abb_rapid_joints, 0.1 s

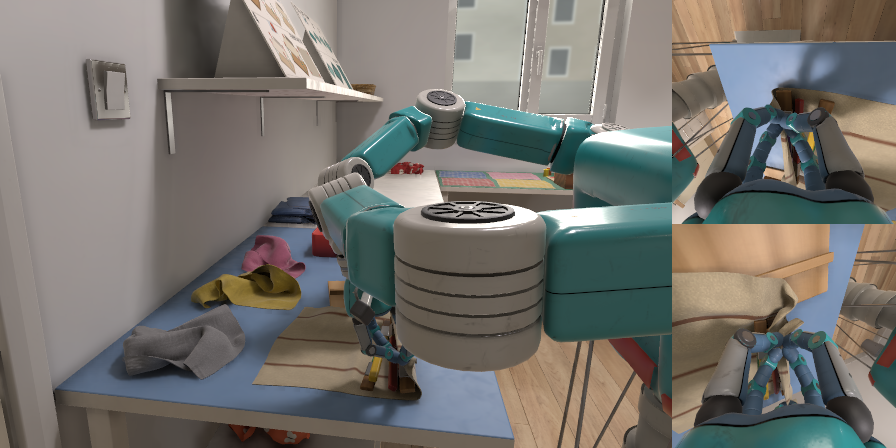R joints 106 32 -100 80 131 -80 -77, 426 -65 59, -41 1 -91, -65 70 30, 1, tips 0 -10 120, 6 0 118, 0 4 117, -7 0 119. L joints 86 38 -72 91 -73 95 115, 415 103 52, -36 0 -93, 66 70 -25, 0, tips 0 2 117, 7 0 120, 0 -10 121, -7 0 120. Torso joints 296. Base. Camera 398 663 371, 17 -95 -24, -98 -18 0
T_ROB_R: MoveAbsJ [106.4,32.0,-100.1,80.4,131.1,-80.4,-76.9], vmax, fine, tool0;
T_ROB_R: g_MoveTo 0.6;
T_ROB_R: Set_thumb [0.0,-9.5,119.9];
T_ROB_R: Set_index [6.1,0.0,118.3];
T_ROB_R: Set_middle [0.0,4.4,117.5];
T_ROB_R: Set_ring [-7.3,0.0,119.2];
T_ROB_L: MoveAbsJ [86.2,38.3,-72.3,91.1,-73.2,95.4,115.3], vmax, fine, tool0;
T_ROB_L: g_MoveTo 0.0;
T_ROB_L: Set_thumb [0.0,2.4,116.8];
T_ROB_L: Set_index [7.2,0.0,120.0];
T_ROB_L: Set_middle [0.0,-9.6,121.0];
T_ROB_L: Set_ring [-6.9,0.0,120.2];
Set_torso [296.2];
Set_base [0.0,0.0,0.0];

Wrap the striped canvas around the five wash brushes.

T_ROB_R: MoveAbsJ [106.0,31.8,-100.1,79.4,131.2,-81.2,-77.5], vmax, fine, tool0;
T_ROB_R: g_MoveTo 0.0;
T_ROB_R: Set_thumb [0.0,5.2,110.4];
T_ROB_R: Set_index [-12.7,0.0,105.0];
T_ROB_R: Set_middle [0.0,-12.3,105.2];
T_ROB_R: Set_ring [13.7,0.0,103.7];
T_ROB_L: MoveAbsJ [86.1,37.7,-72.6,89.0,-72.8,96.4,114.0], vmax, fine, tool0;
T_ROB_L: Set_thumb [0.0,-5.6,111.2];
T_ROB_L: Set_index [-15.8,0.0,102.6];
T_ROB_L: Set_middle [0.0,16.4,102.4];
T_ROB_L: Set_ring [16.1,0.0,102.8];
Set_base [-0.2,0.0,0.0];
